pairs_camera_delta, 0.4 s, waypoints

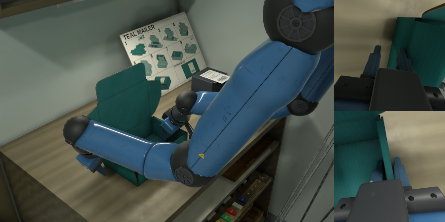R 1 84 1285, -28 49 82, 66 -52 54, 21. L -179 162 1077, 16 50 85, 58 -74 33, 34. Base. Camera 774, -1 -85 -53

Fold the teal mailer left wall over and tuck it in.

R: position x=+0 y=+6 z=+5 rotation rx=+1.6 ry=+0.3 rz=+0.4 grip=-2 | L: position x=-4 y=-12 z=-7 rotation rx=+5.6 ry=-2.8 rz=+0.0 grip=+28 | base forward=+0 left=+0 turn_left=+0.0
